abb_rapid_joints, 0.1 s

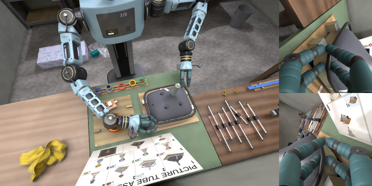R joints 63 15 -68 48 -43 42 -116, 658 44 73, 30 92 -26, 42 -38 -83, 0, tips 19 -8 130, 19 7 130, -19 7 130, -19 -14 131. L joints 79 96 -105 133 -164 24 52, 485 296 70, 82 -24 -52, 41 -38 83, 0, tips 19 7 131, 19 -8 131, -19 -7 130, -19 15 132. Torso joints 563. Base. Camera 769 -53 723, -42 11 -90, 27 96 -2
T_ROB_R: MoveAbsJ [62.6,15.3,-67.9,47.6,-42.7,42.1,-115.9], vmax, fine, tool0;
T_ROB_R: g_MoveTo 0.0;
T_ROB_R: Set_thumb [18.6,-7.6,130.4];
T_ROB_R: Set_index [18.6,7.4,130.1];
T_ROB_R: Set_middle [-18.6,7.0,130.0];
T_ROB_R: Set_ring [-18.6,-13.5,131.5];
T_ROB_L: MoveAbsJ [78.8,96.0,-104.7,133.4,-163.7,24.4,52.1], vmax, fine, tool0;
T_ROB_L: g_MoveTo 0.0;
T_ROB_L: Set_thumb [18.6,6.9,130.5];
T_ROB_L: Set_index [18.6,-7.8,130.6];
T_ROB_L: Set_middle [-18.6,-7.4,130.0];
T_ROB_L: Set_ring [-18.6,14.8,131.8];
Set_torso [563.5];
Set_base [0.0,0.0,0.0];

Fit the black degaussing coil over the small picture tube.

T_ROB_R: MoveAbsJ [62.5,15.9,-67.1,46.8,-42.5,43.6,-116.4], vmax, fine, tool0;
T_ROB_R: g_MoveTo 19.8;
T_ROB_R: Set_thumb [18.6,-18.6,131.4];
T_ROB_R: Set_index [18.6,19.4,131.1];
T_ROB_R: Set_middle [-18.6,19.0,131.0];
T_ROB_R: Set_ring [-18.6,-19.5,131.5];
T_ROB_L: MoveAbsJ [82.0,97.9,-108.3,133.0,-162.9,22.4,50.3], vmax, fine, tool0;
T_ROB_L: g_MoveTo 19.8;
T_ROB_L: Set_thumb [18.6,18.9,130.5];
T_ROB_L: Set_index [18.6,-18.8,130.6];
T_ROB_L: Set_middle [-18.6,-19.4,131.0];
T_ROB_L: Set_ring [-18.6,18.9,130.8];
